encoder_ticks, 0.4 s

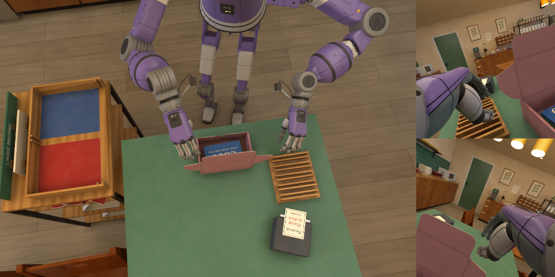R joints 72 19 -36 97 37 -66 27, 617 7 1112, 27 36 -89, 86 33 40, 22, tips 15 29 124, 21 65 125, 4 66 125, -12 66 122. L joints 30 72 -34 124 0 -45 97, 499 282 970, 48 -22 -85, -86 -30 -41, 30, tips 15 -25 124, 21 -69 125, 5 -69 125, -12 -70 122. Torso joints 480. Base. Camera 888 125 2005, -33 -9 -94, -20 98 -2
2872,2259,1634,3150,2472,1299,2355,22,15,29,124,21,65,125,4,66,125,-12,66,122,2387,2864,1659,3462,2045,1537,3151,30,15,-25,124,21,-69,125,5,-69,125,-12,-70,122,480,0,0,2048

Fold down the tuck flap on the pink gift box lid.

2913,2182,1550,3135,2337,1272,2461,22,15,29,124,21,65,125,4,66,125,-12,66,122,2424,2699,1684,3329,1796,1597,3136,30,15,-25,124,21,-69,126,5,-69,125,-13,-70,122,480,0,0,2048
